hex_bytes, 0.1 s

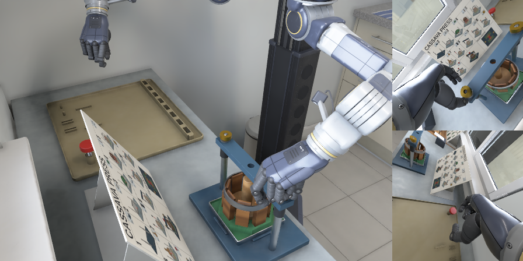R -272 451 960, 0 100 0, 2 0 -100, 20, tips 16 23 106, 17 71 108, 6 43 74, -10 41 66, -21 39 60. L 158 513 483, 0 100 0, 99 0 11, 43, tips 18 -14 125, 24 -72 126, 7 -72 125, -10 -40 66, -21 -39 60. Base. Camera 725, 0 59 81, 100 1 0

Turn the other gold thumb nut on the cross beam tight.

7FD803802800800800CAB80080080080080080080080080080080080080080080083D7AA80C819803732A0B800800800800800800800800800800800800800800800800800800
